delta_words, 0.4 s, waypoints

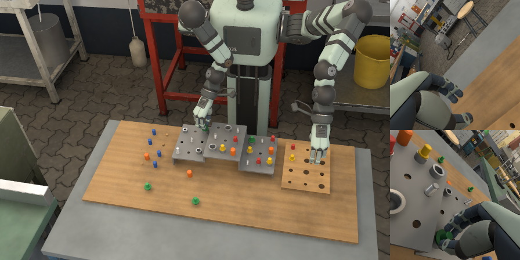R -46 1158 1170, 0 100 -1, -62 -1 -79, 11, tips 12 25 105, 20 49 105, 5 49 105, -8 35 49. L 305 1050 895, -1 100 0, 14 0 99, 26, tips 12 -19 104, 20 -58 105, 5 -59 105, -8 -34 55. Base. Camera 2103, -5 71 70, 100 7 0

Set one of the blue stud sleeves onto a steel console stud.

R left 39 up 25 near 2 ccw 9 open 15t500495499i500510500m500509500r500498506 L right 0 open 1t500500500i500499500m500501500r500500500 B500500500
